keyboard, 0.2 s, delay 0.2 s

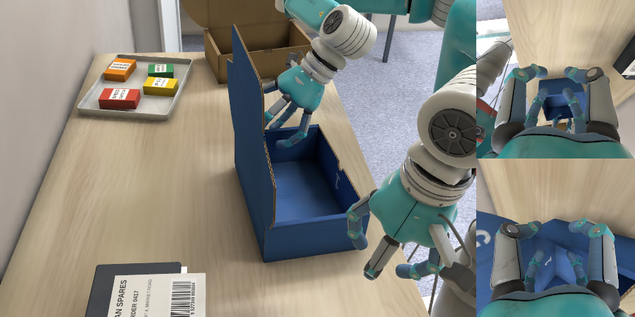R 54 494 729, -58 81 -9, 69 42 -59, 56, tips 0 -35 123, 34 0 123, 0 35 123, -35 0 123. L 164 422 372, -13 98 17, -60 6 -79, 38, tips 0 26 123, 25 0 123, 0 -26 123, -26 0 123. Base. Camera 573, 0 61 79, 100 0 0

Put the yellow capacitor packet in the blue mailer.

R> d3 r12 w37 l2
